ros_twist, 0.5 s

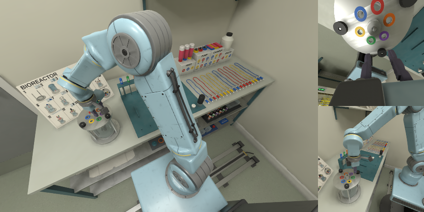R 446 260 232, 1 0 -100, 72 -70 1, 36. Base. Camera 8 151 711, 56 -28 -78, -45 -89 0

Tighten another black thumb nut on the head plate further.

twist: {linear: {x: -0.018, y: -0.058, z: -0.019}, angular: {x: -0.02, y: -0.01, z: 1.62}}
gripper: {position: 0.036}
cmd_vel: {linear: {x: 0.000, y: 0.000}, angular: {z: 0.000}}
